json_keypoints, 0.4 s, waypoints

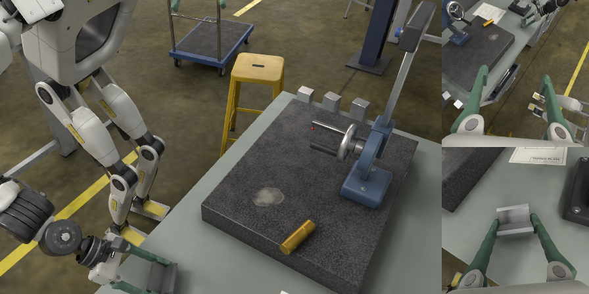R 636 -570 870, 70 31 -64, 40 -92 0, 70. L 419 30 1257, 32 -60 -73, -93 -35 -11, 124. Camera 958 -894 1694, -33 65 -68, 89 45 0
{"right": {"points": [552.2, -606.7, 947.5, 618.4, -528.7, 870.4, 654.4, -610.7, 870.4]}, "left": {"points": [381.3, 102.6, 1344.9, 352.3, 5.0, 1249.0, 486.2, 55.2, 1265.4]}}

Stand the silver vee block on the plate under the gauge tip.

{"right": {"points": [554.1, -602.6, 958.5, 622.4, -529.4, 881.4, 654.3, -602.3, 881.4]}, "left": {"points": [381.2, 102.6, 1344.9, 352.2, 4.9, 1249.0, 486.2, 55.1, 1265.4]}}
